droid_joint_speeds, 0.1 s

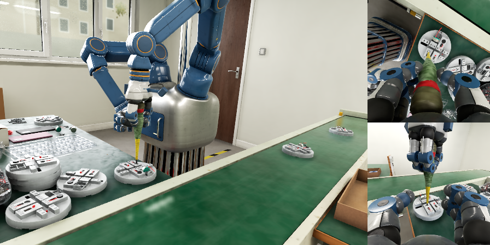R joints 5 85 20 111 -52 -63 56, 424 204 134, 46 89 0, 89 -46 0, 48, tips 0 -36 116, 15 34 118, -15 34 118. L joints 28 35 19 103 137 -48 48, 470 292 177, 0 -1 -100, 87 49 0, 19, tips 0 23 115, 16 -19 116, -16 -17 116. Torso joints 192. Camera 929 907 360, -71 -66 -24, -69 72 8

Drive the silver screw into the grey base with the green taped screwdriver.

[0.00, 0.00, 0.00, 0.00, 0.00, 0.00, 0.00, 0.58, 0.000, 0.000, 0.000, 0.000, 0.000, 0.000, 0.000, 0.000, 0.000, 0.28, 0.08, 0.37, -0.03, -0.22, -0.18, -1.70, 0.96, 0.000, 0.000, 0.000, 0.000, 0.000, 0.000, 0.000, 0.000, 0.000, 0.000]
